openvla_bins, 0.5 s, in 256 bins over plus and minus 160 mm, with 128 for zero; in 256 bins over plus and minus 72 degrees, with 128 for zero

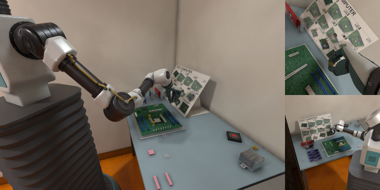R 193 37 855, 9 90 42, 77 -33 55, 8, tips 15 35 124, 24 58 125, 7 58 125, -10 43 56, -22 42 51. Base. Camera 510, -6 -91 -41

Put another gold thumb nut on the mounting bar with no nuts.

103 146 121 128 126 127 0 128 128 128 128 128 128 128 128 128 128 128 128 128 128 128 128 128 128
